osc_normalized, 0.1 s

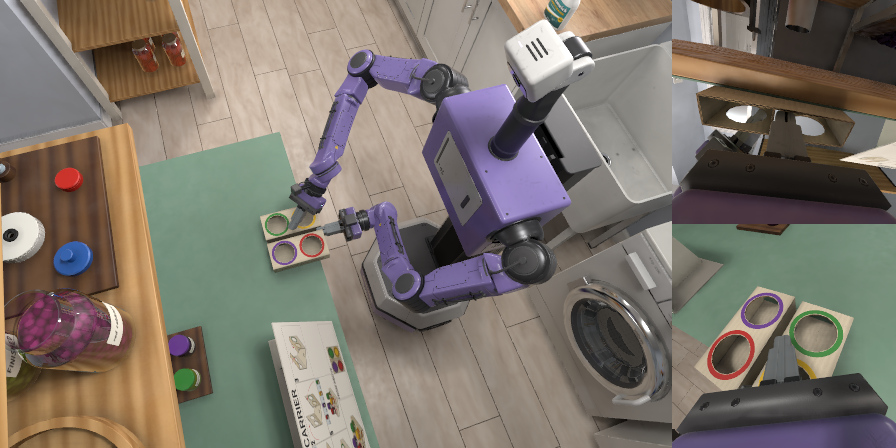R 530 -114 839, 62 45 -64, 59 -81 0, 0. L 453 -82 805, 100 0 1, 0 100 -1, 2. Base. Camera 574 371 2039, -13 -35 -93, -96 29 3

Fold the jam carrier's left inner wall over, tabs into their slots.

[0.000, 0.000, 0.000, 0.000, 0.000, 0.000, 1.00, 0.000, 0.001, -0.007, 0.000, 0.000, 0.000, 1.00, 0.000, 0.000, 0.000]
